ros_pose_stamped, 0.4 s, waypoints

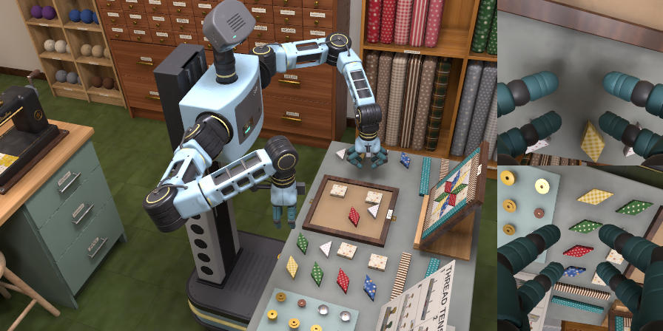R 350 -336 262, 0 0 -100, -27 96 0, 30, tips 19 -23 131, 19 23 131, -19 23 131, -19 -23 131. L 464 165 52, 1 -1 -100, -97 -23 -1, 29, tips 19 23 109, 19 -22 109, -19 -22 109, -19 23 109. Base. Camera 704 -1212 1250, -35 68 -64, 92 38 -10
right_pose: {position: {x: 0.3502, y: -0.3364, z: 0.2622}, orientation: {x: -0.134, y: 0.991, z: 0.002, w: 0.000}}
right_gripper: {position: 0.0297}
right_thumb: {thumb_x: 0.0186, thumb_y: -0.0233, thumb_z: 0.1315}
right_index: {index_x: 0.0186, index_y: 0.0226, index_z: 0.1310}
right_middle: {middle_x: -0.0186, middle_y: 0.0226, middle_z: 0.1310}
right_ring: {ring_x: -0.0186, ring_y: -0.0229, ring_z: 0.1310}
left_pose: {position: {x: 0.4638, y: 0.1652, z: 0.0525}, orientation: {x: -0.784, y: 0.621, z: -0.007, w: 0.002}}
left_gripper: {position: 0.0289}
left_thumb: {thumb_x: 0.0185, thumb_y: 0.0227, thumb_z: 0.1094}
left_index: {index_x: 0.0186, index_y: -0.0224, index_z: 0.1092}
left_middle: {middle_x: -0.0186, middle_y: -0.0223, middle_z: 0.1093}
left_ring: {ring_x: -0.0186, ring_y: 0.0228, ring_z: 0.1093}
base: {forward: 0.0000, left: 0.0000, turn_left: 0.000}

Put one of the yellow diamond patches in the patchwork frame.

right_pose: {position: {x: 0.3503, y: -0.3358, z: 0.2622}, orientation: {x: -0.134, y: 0.991, z: 0.002, w: 0.000}}
right_gripper: {position: 0.0301}
right_thumb: {thumb_x: 0.0186, thumb_y: -0.0235, thumb_z: 0.1315}
right_index: {index_x: 0.0186, index_y: 0.0230, index_z: 0.1311}
right_middle: {middle_x: -0.0186, middle_y: 0.0230, middle_z: 0.1311}
right_ring: {ring_x: -0.0186, ring_y: -0.0233, ring_z: 0.1311}
left_pose: {position: {x: 0.4162, y: 0.2826, z: 0.0393}, orientation: {x: -0.836, y: 0.549, z: 0.000, w: -0.001}}
left_thumb: {thumb_x: 0.0185, thumb_y: 0.0227, thumb_z: 0.1093}
left_index: {index_x: 0.0186, index_y: -0.0229, index_z: 0.1090}
left_middle: {middle_x: -0.0186, middle_y: -0.0224, middle_z: 0.1092}
left_ring: {ring_x: -0.0186, ring_y: 0.0229, ring_z: 0.1092}
base: {forward: -0.0001, left: -0.0001, turn_left: 0.000}
